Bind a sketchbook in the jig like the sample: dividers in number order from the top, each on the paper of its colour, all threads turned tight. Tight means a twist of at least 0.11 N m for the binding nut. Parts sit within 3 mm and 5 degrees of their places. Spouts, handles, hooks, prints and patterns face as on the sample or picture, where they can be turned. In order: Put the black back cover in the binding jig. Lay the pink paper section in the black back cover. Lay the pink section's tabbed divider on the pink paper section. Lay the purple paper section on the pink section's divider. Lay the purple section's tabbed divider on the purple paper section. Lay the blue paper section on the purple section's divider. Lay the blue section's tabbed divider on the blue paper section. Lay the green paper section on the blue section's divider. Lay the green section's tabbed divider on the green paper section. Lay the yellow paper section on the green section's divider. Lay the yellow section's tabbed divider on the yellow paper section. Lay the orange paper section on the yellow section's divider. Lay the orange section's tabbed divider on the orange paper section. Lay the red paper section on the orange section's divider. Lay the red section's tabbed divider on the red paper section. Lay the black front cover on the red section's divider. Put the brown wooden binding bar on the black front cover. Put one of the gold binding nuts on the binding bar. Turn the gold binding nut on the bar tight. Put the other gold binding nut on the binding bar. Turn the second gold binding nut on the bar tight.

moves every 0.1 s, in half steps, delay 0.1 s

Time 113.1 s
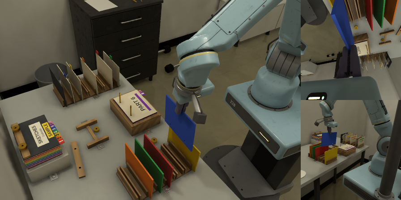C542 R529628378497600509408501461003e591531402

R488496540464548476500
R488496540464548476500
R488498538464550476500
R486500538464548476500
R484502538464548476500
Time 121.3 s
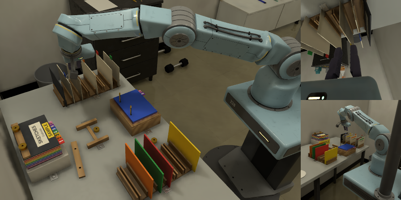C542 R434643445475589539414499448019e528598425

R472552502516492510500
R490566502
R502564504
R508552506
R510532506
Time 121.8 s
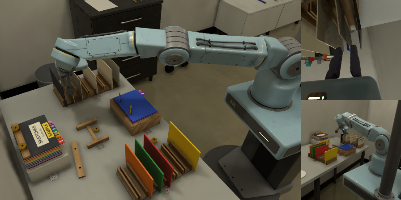C542 R429657446468582547417500444019e526605423

R508516504
R506508502
hold
hold
hold
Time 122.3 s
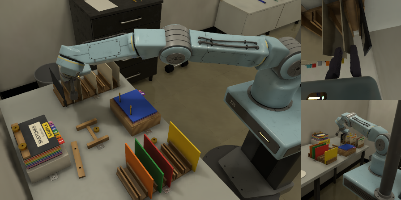C542 R431661447468582547417500444019e527603422

R500500502500500500481
hold
R500500500
hold
hold
hold
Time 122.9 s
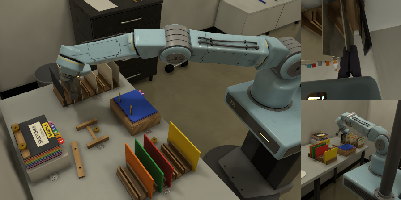C542 R431661447468582547417500444001e527603422

R502492496
R508478488
R518454474
R528430458
R532410450
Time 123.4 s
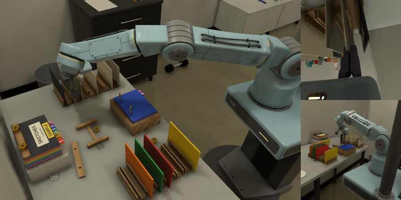C542 R433654443468582547417500444001e530592417

R532400452
R528400466500504498500
R526402482498510496500
R534422496490520494500
R548452506482536490500
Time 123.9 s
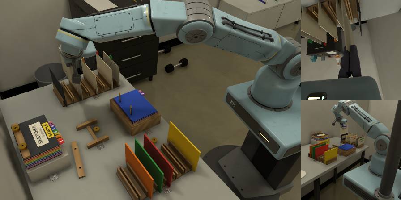C542 R442627434472584547414500449001e538576412

R560474510478548488500
R564486508474556486500
R564492504472558486500
R556496504472556486500
R550500502470556488500
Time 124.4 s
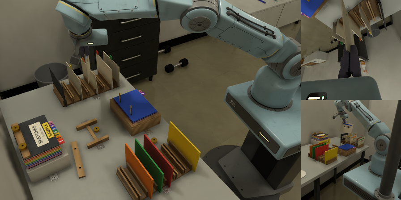C542 R458621435501595532400503493001e539571417

R542502500468558490500
R536504498468558490500
R530506498466556490500
R528504498466554492500
R528504498464554494500
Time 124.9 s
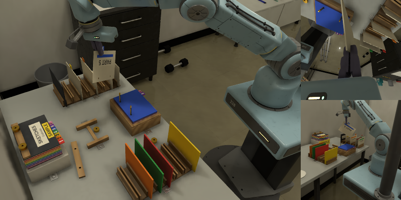C542 R469622435518598496411518542001e540567426

R530504496464554494500
R528506498464552494500
R528510500462552496500
R528514502460552496500e526464534
R530518502458548496500e522470534
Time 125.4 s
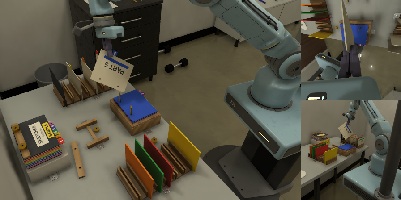C542 R476624434510588454442542569001e546557433

R530522502456546496500
R530526502456544494500
R532528506454542494500
R536528508450540492500
R538528510450536490500
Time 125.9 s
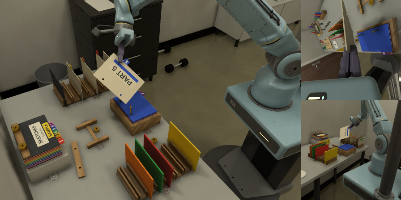C542 R485630435487561422474574562001e549554443

R540532512448532486500
R540532514446530484500
R540538516448528480500
R540548516454522478500
R530558512464516482500
